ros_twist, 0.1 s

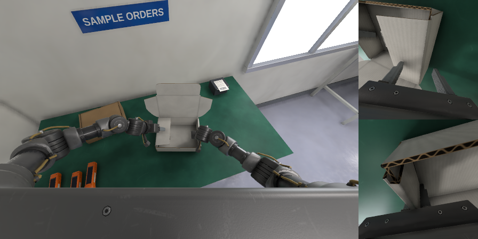R 515 -124 29, 41 -1 -91, 1 100 0, 9. L 523 133 99, 39 -38 -84, 16 93 -35, 74. Base. Head 0 57. Camera 119 -1 841, 54 0 -84, 0 -100 0

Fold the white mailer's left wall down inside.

right_twist: {linear: {x: 0.000, y: 0.000, z: 0.000}, angular: {x: 0.00, y: 0.00, z: 0.00}}
right_gripper: {position: 0.009}
left_twist: {linear: {x: 0.000, y: 0.000, z: 0.000}, angular: {x: 0.00, y: 0.00, z: 0.00}}
left_gripper: {position: 0.074}
cmd_vel: {linear: {x: 0.000, y: 0.000}, angular: {z: 0.00}}
head: {pan: 0.00, tilt: 0.00}
